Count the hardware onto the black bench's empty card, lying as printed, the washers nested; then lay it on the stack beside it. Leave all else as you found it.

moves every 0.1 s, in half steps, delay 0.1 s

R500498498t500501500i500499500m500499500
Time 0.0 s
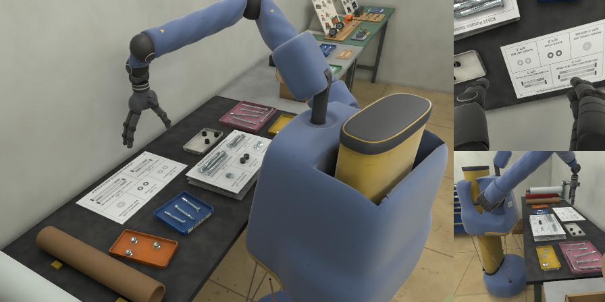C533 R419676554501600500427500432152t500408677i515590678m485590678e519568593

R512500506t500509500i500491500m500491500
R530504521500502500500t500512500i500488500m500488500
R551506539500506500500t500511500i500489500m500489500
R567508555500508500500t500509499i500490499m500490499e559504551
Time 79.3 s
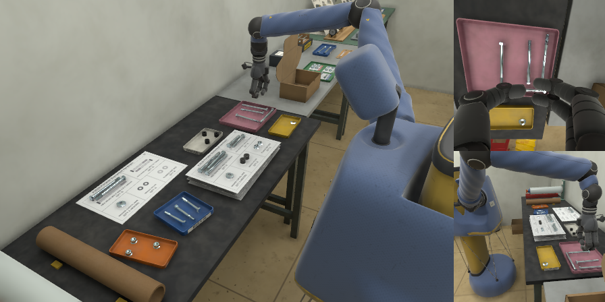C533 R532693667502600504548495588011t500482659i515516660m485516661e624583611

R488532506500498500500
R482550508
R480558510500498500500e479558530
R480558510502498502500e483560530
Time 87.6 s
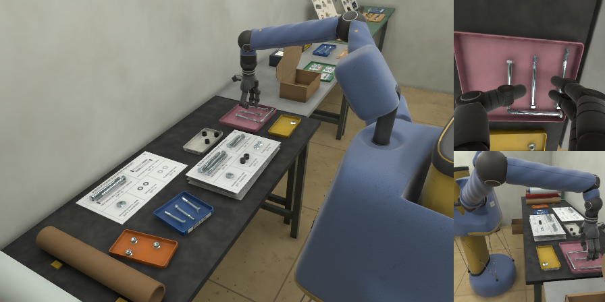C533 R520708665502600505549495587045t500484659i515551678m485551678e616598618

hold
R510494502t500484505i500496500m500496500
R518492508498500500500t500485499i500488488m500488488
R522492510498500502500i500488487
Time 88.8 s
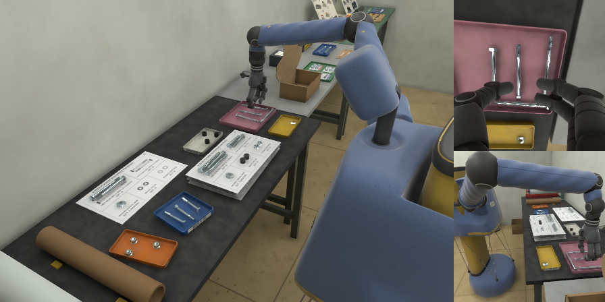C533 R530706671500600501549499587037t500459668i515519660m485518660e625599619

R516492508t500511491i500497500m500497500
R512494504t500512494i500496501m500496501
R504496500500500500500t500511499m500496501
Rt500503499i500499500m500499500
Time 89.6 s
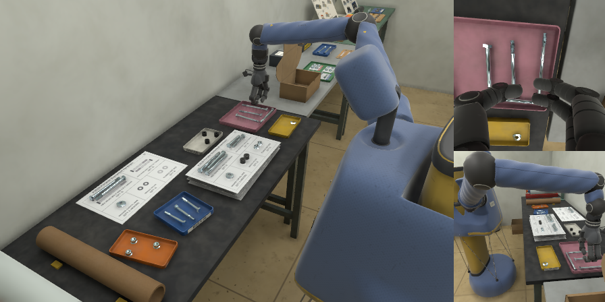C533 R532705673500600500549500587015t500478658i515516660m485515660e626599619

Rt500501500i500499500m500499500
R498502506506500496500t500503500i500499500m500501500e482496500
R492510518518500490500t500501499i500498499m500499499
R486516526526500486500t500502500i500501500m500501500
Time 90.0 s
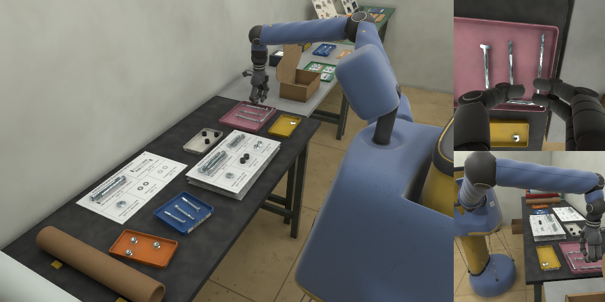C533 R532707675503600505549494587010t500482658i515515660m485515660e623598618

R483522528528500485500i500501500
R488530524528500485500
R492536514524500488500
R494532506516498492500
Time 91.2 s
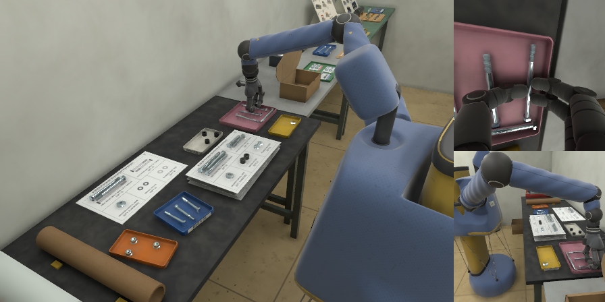C533 R529717681513596524546473585003t500487659i515512660m485512659e612599619

Rt500501499i500499499m500499500
Rt500503497i500497498m500496499
Rt500504496i500495497m500495498
Ri500496498m500496499
R500498498498500502500t500505497i500495498
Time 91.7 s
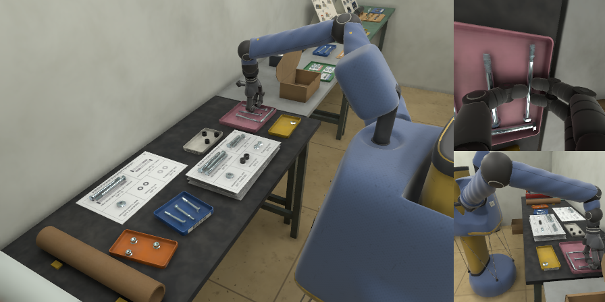C533 R529717681513596524546473584003t500486658i515512660m485512659e612599618

R498498492494500504500
R494496486488500506500
R492496484482500512500t500506497
R492496484476500514500
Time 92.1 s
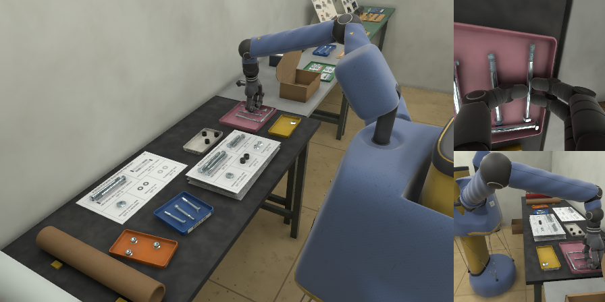C533 R528717679509598516547481586003t500486658i515512660m485512660e614601619

R494496484472500515500
R492498484472500515500
R496500488480500512500m500495498
R496502488486500508500e500514504
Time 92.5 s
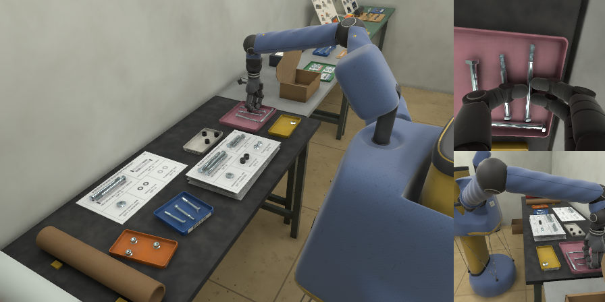C533 R526717676499600499548501588003t500487659i515512660m485512660e618605621

hold
hold
hold
R500476498500502502500
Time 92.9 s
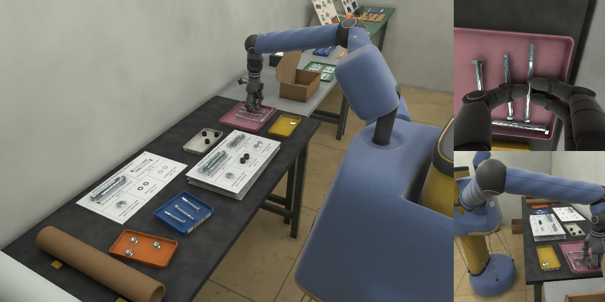C533 R526718675498600496548505588003t500487659i515512660m485512660e618605621

R498450494500504502500
R488426482500510502500
R475418468498516502500
R455434445498520502500
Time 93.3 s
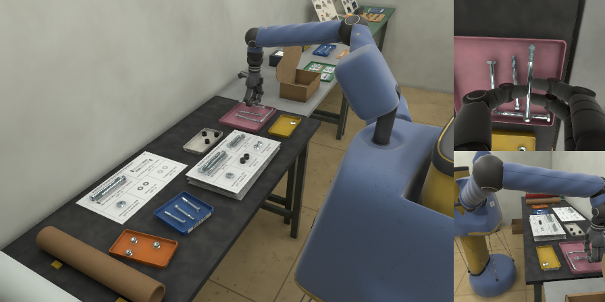C533 R524707673496600496553506585003t500487659i515512660m485512660e620602620

R439458427498522502500
R432482419498522502500e474496498
R430492417498522504500e472500499
R428496415498522504500e472506501
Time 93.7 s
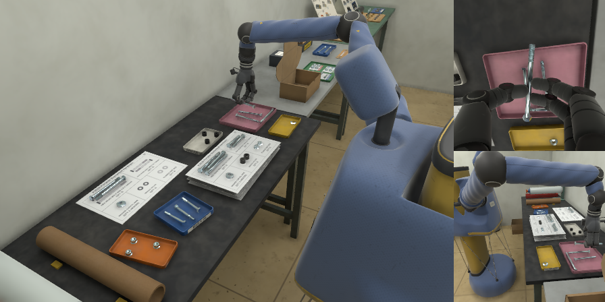C533 R509700656493600496567508574003t500487659i515512660m485512660e616598618

R428496415498522504500e468508501
R428496413498522504500e464508499
R430496413498522504500e462508499
R430496415498522506500e460508499
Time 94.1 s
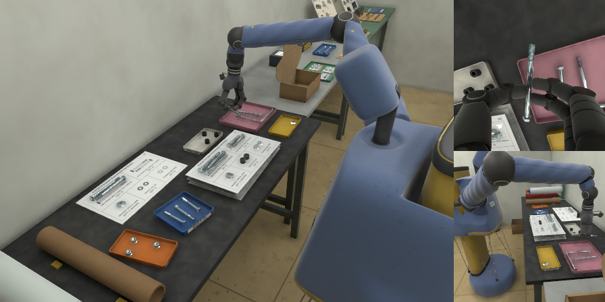C533 R496700641491600496577509563003t500487659i515512660m485512660e610598618

R428496415498522506500
R430498415498522504500
R428496415498522504500m500495497
R428496415498522504500
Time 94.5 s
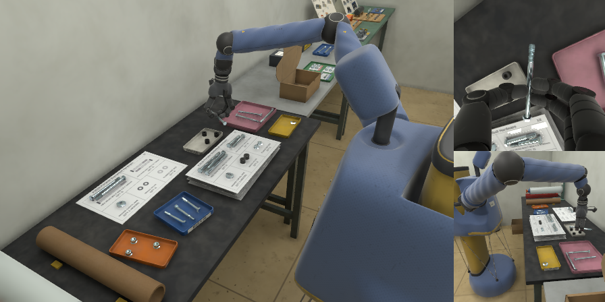C533 R478700621487599498587512548003t500487659i515512660m485512660e597599616

R430496415498522506500e444504489
R430496415498522506500e440502485
R430494415500522504500e434504483
R428496415500522504500e430506481
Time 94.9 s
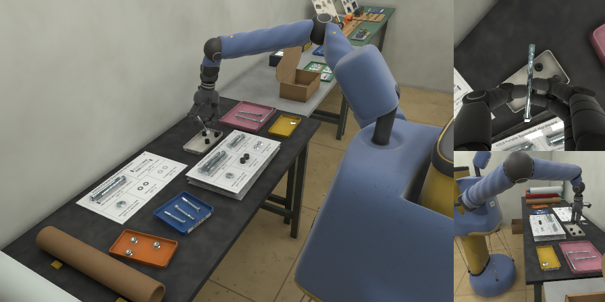C533 R463700604484599500593515533003t500487659i515512660m485512660e584598612

R428498415498522504500e430506479
R430498415498522504500e428508477
R430496415498522506500e426508473
R430498413498522506500e425508469
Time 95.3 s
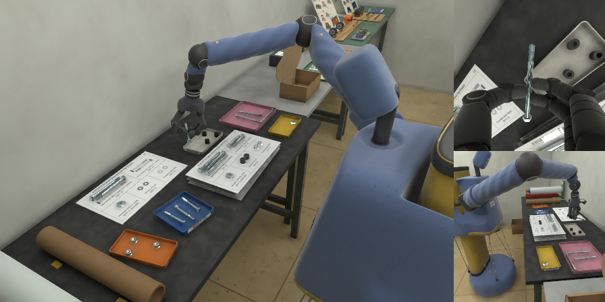C533 R449700588482598501597517519003t500487659i515512660m485512660e572598608

R430496415500522504500
R428496415500522504500
R428498415498522504500
R430498415498522504500
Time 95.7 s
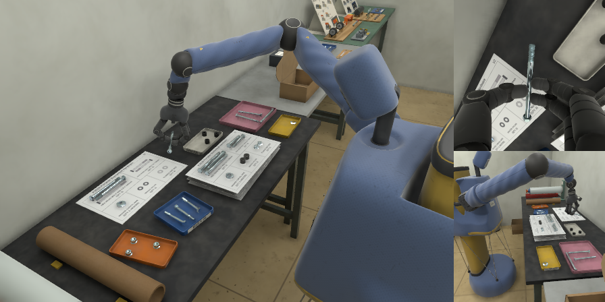C533 R432700569480598504598520500003t500487659i515512660m485512660e551599598

R430496415500522504500t500505497i500496499m500494496e423506447
R430496413500522506500e423502441
R430496413500524506500
R430498415500522504500e423496427
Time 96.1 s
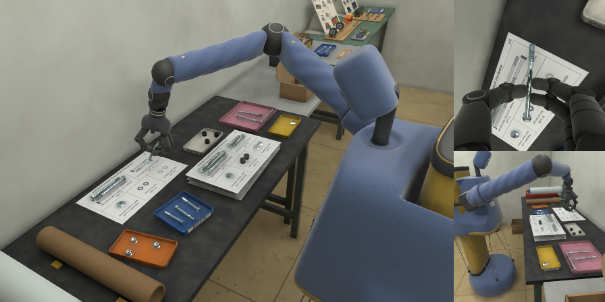C533 R418700553478597507596523486003t500487659i515512660m485512660e539600588

R428498415500522504500e426484415
R428498413500522504500e428494415
R430498415500522506500e429512421
R433504421500522506500e431522423
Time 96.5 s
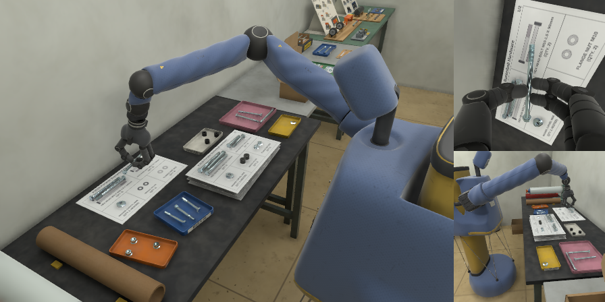C533 R401700534477597510591525468002t500486659i515512660m485512660e519598567

R437510425500520504500e435526423
R447520433500518504500e443532433
R457526445500514504500e453534445
R469528461500512504500e465532461
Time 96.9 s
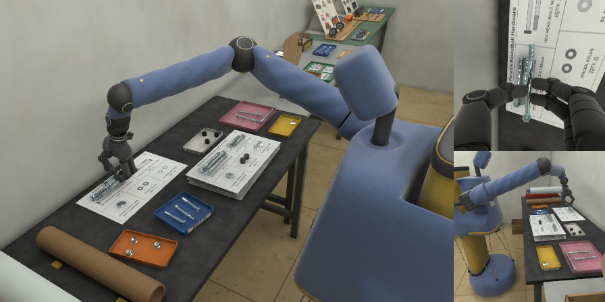C533 R389705520477596513586527456002t500486659i515512660m485511660e507604552

R480524476500508504500e476524476
R492514486500504502500e486518488
hold
hold
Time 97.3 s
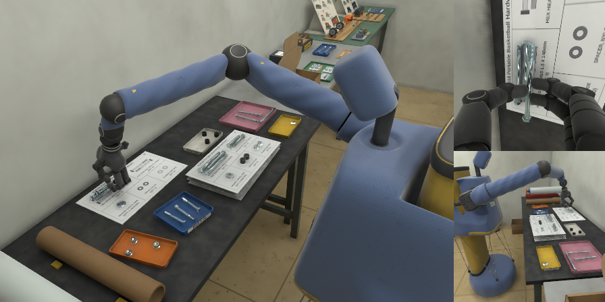C533 R386708517476596514583527452002t500486659i515512660m485511660e504606548

hold
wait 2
R502498500
hold
R502498500
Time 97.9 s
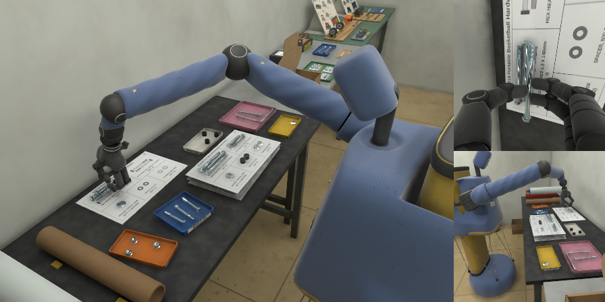C533 R386708517476596514583528452002t500486659i515512660m485511660e504606549

hold
hold
R500512498
R500526498
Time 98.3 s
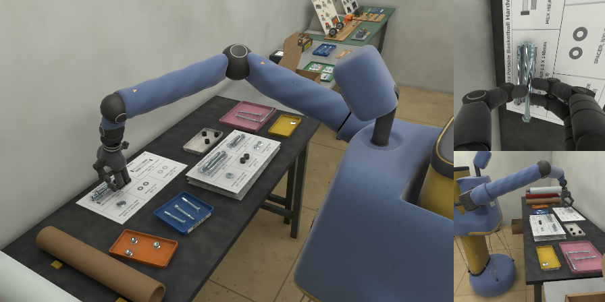C533 R386709517476596514583528452002t500486659i515512660m485511660e504607549

R500532498
R500528500
R502522498
R502514498
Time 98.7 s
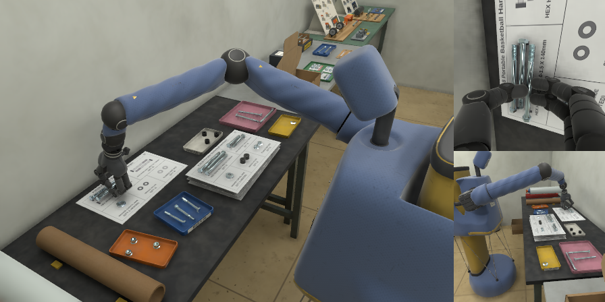C533 R386716517476596514583527452002t500486659i515512660m485511660e503611550

hold
R500500498
hold
hold
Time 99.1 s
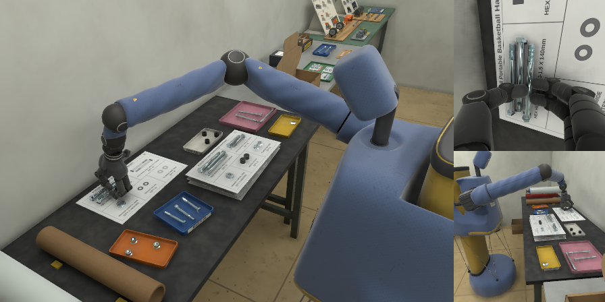C533 R386717517476596514583528452002t500486659i515512660m485511660e503612550

Rt500504498i500497498m500495497
Rt500501499i500499499m500498499
Rt500499500i500501500m500501500
Rt500498500i500503500m500502500
Rt500496500i500504500m500504500
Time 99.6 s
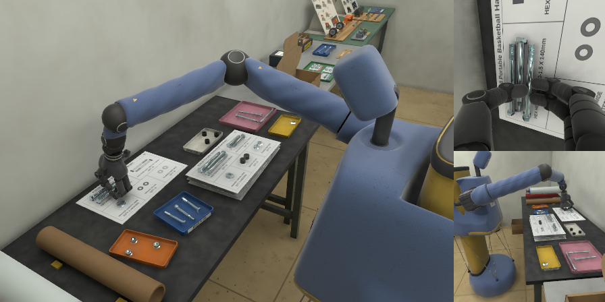C533 R386717517476596514583528452003t500486659i515512660m485512660e503612550

Rt500495500i500505500m500505500
Rt500492500i500509500m500509500
hold
hold
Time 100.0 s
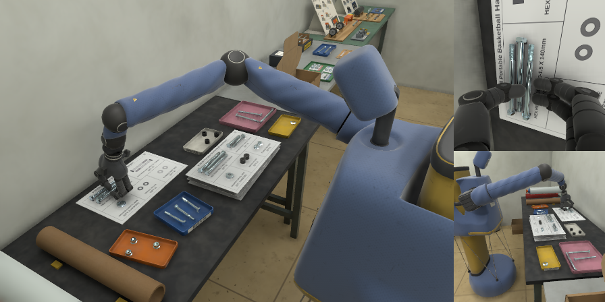C533 R386717517476596514583528452014t500481659i515517660m485517660e503612550

hold
hold
hold
R502494498
R504474500
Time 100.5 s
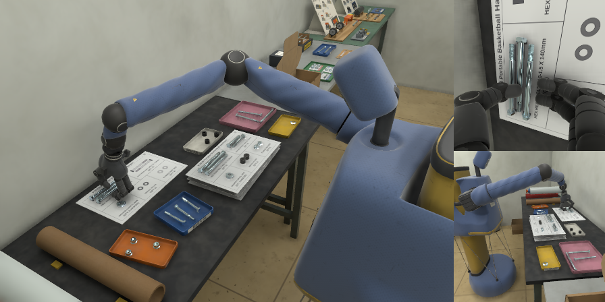C533 R386717517476596514583528452023t500476659i515522660m485522660e503611550

R508452504
R526442524498500496500
R547446545496500494500e537452533
R565462565494500492500e551446547
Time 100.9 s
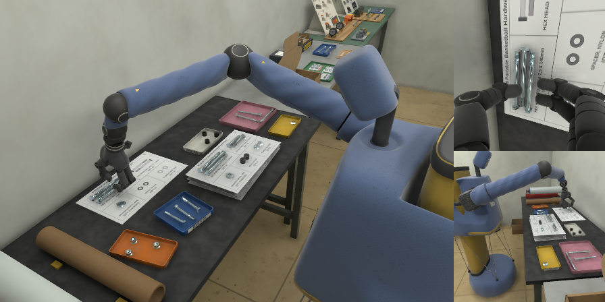C533 R391707522478597513584526452023t500476659i515522660m485522660e508604554

R577478573494500490500e555464561
R579492575494500490500e555486571
R579494577494500490500
R581494580494500490500
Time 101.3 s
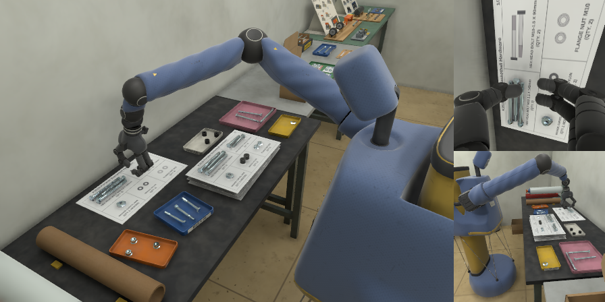C533 R405704536483598510585520451023t500476659i515523660m485522660e518598565

R581494578494500490500e557492561
R579496575496500488500e557470541
R579496573496500488500e557470537
R579494575494500490500e557484545
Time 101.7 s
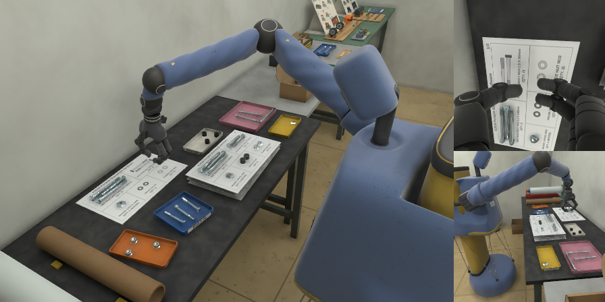C533 R424703554490599506586511451023t500476659i515523660m485522660e535592580

R579496579494500490500
R579494577496500490500
R579496575496500490500
R579494573494500490500
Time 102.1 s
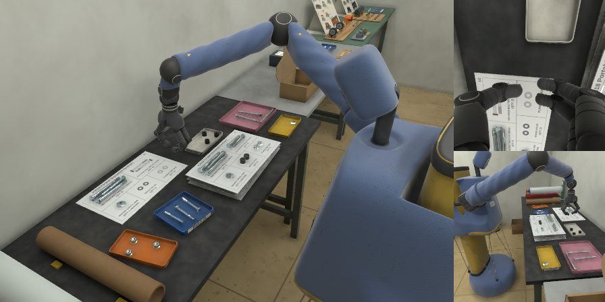C533 R442703571496600502587504451023t500476659i515523660m485522660e549591591

R579494575494500490500e553498535
R577496573496500490500e550494527
R571494569498500490500
R563494561498502490500
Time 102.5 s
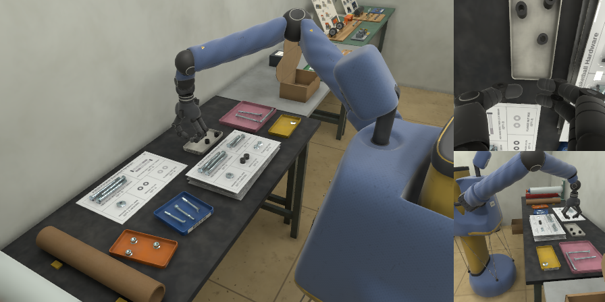C533 R458703587503600498587497451023t500476659i515523660m485522660e562589598

R553494551496500492500
R543496539498500494500
R531496529500500496500
R518496514
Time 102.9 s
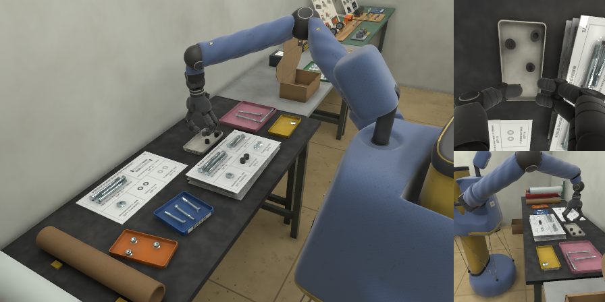C533 R468702596507600496587492450023t500476659i515523660m485522660e569589602

R506496502500500498500
R500498498
hold
hold
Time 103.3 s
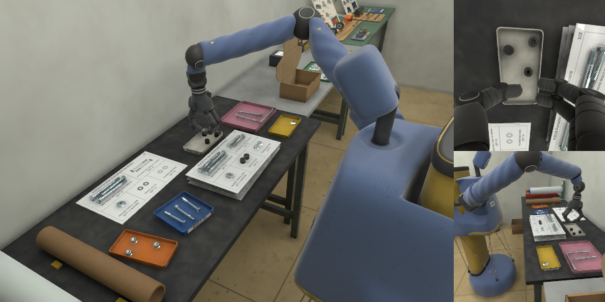C533 R468702597507600496586491450023t500476659i515523660m485522660e569590602

hold
R500496496
R500496494
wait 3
R504516508
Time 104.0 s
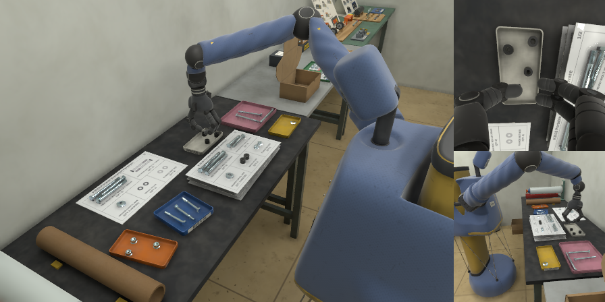C533 R468702597508600496586491450023t500476659i515523660m485522660e569589602

R510536518
R512550520e500528516
R508550514
R504540504
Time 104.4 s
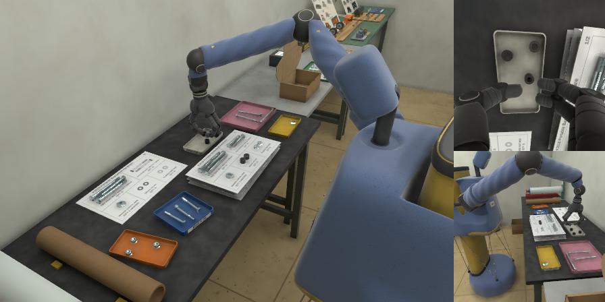C533 R470710600508600496586491451023t500476659i515523660m485522660e569594605

R502526500
R500512498
hold
hold
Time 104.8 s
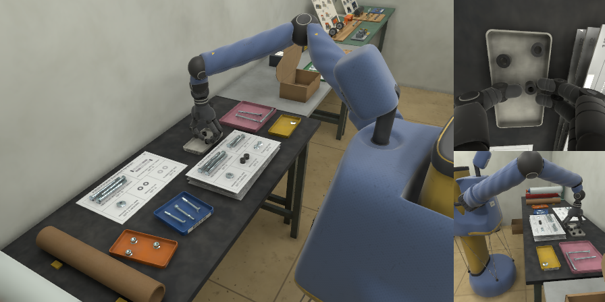C533 R470716601508600496586491451023t500476659i515523660m485522660e569596606

hold
Rt500506500i500495500m500496501
hold
Rt500506500i500495500m500495501
Rt500504500i500495500m500495500
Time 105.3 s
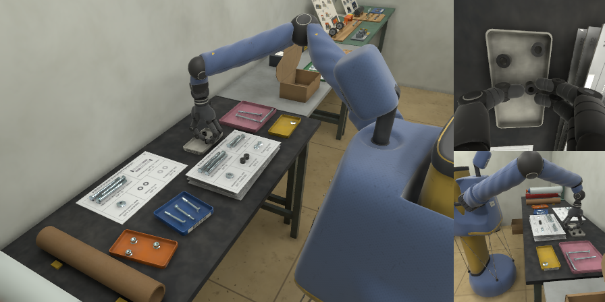C533 R470716601508600496586491451014t500482659i515518660m485518661e569596606

Ri500495500m500494500
Rt500503500i500495500m500494500
Rt500498499i500494499m500500499
Ri500494499
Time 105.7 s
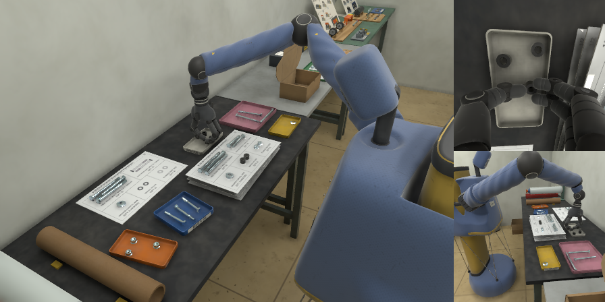C533 R470716601507600496586491451009t500483660i515514661m485515661e569596606

Ri500494499
Ri500494500
Rt500502499i500499499m500499500
Rt500504498i500499498m500497499
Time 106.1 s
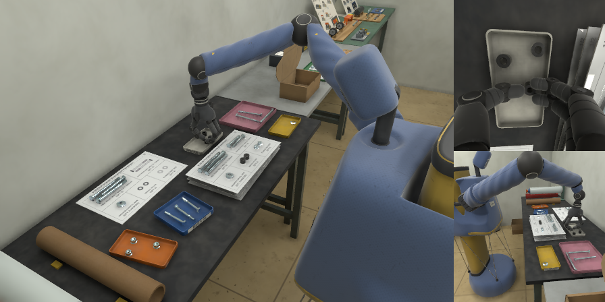C533 R470716601508600496586491451009t500481659i515509661m485516660e569596606

hold
Rt500504499i500498499m500496499
Rm500496498
hold
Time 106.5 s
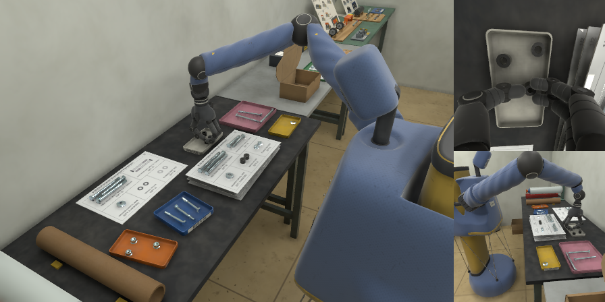C533 R470716601508600496586491451008t500482658i515510660m485516660e569596606

hold
R500476496
R496456490
R479446470
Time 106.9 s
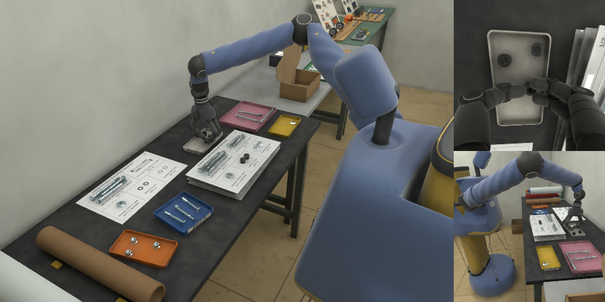C533 R470711600507600496586491451008t500482658i515510660m485516660e569594605

R461454445
R445470425e443488463
R440488417e433496461
R436496413e429488451
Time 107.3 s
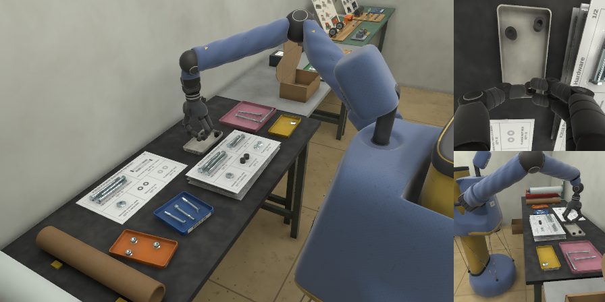C533 R459705587508600496586491451008t500482658i515510660m485516660e559591598

R436500413e429482443
R438498411e431490447
R438500413t500504498m500494497e433506455
R438500415i500498499m500495497e433514455
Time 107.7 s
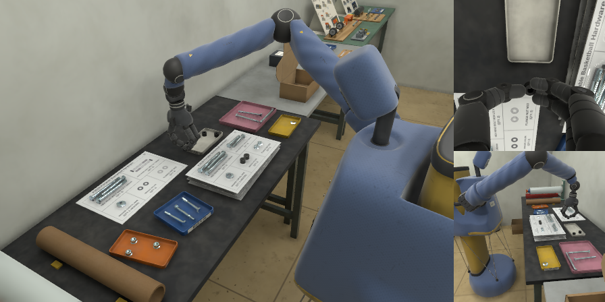C533 R446706569508600496586491450008t500482658i515510660m485516660e544588586

R436502413e433516451
R436500413
R436500411t500503499
R438500413
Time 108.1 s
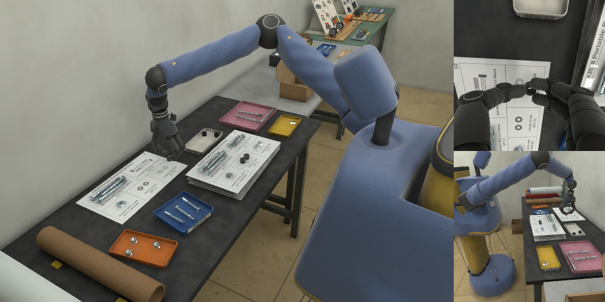C533 R432706551508600496586491450008t500482658i515510660m485516660e530590574

R438500413
R440500417
R443500421
R451500431e451514441
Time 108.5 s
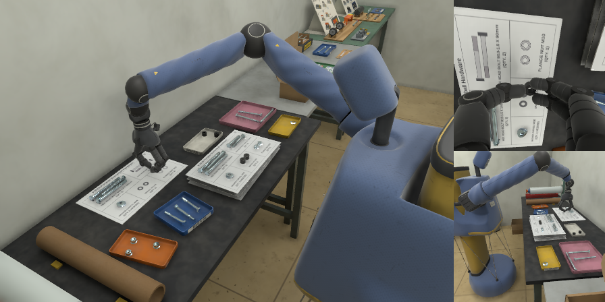C533 R420707536508600496586491450008t500482659i515510660m485516660e520593564

R459500441e459512447
R469500455e469514459
R477500466e475514468
R486498480
